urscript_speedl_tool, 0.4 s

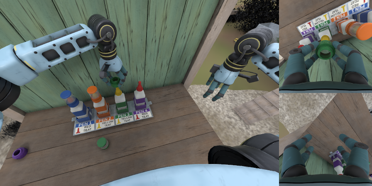R 328 373 305, -1 100 0, -49 0 -87, 67, tips 19 -42 131, 19 42 131, -19 42 131, -19 -42 131. L -112 354 344, 0 100 0, -99 0 15, 31, tips 19 24 130, 19 -23 130, -19 -25 131, -19 23 130. Base. Camera 613, 0 79 61, 100 0 0

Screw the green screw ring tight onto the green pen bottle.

speedl(in_tool([0.000, 0.000, 0.000, 0.00, 0.00, 0.00]), a=5) # right
rq_move(99) # right
set_thumb([0.000, 0.000, 0.000]) # right
set_index([0.000, 0.000, 0.000]) # right
set_middle([0.000, 0.000, 0.000]) # right
set_ring([0.000, 0.000, 0.000]) # right
speedl(in_tool([-0.001, 0.001, 0.091, 0.00, 0.00, 0.00]), a=5) # left
rq_move(217) # left
set_thumb([0.000, 0.000, 0.000]) # left
set_index([0.000, 0.000, 0.000]) # left
set_middle([0.000, 0.000, 0.000]) # left
set_ring([0.000, 0.000, 0.000]) # left
set_base([0.000, 0.000, 0.000])
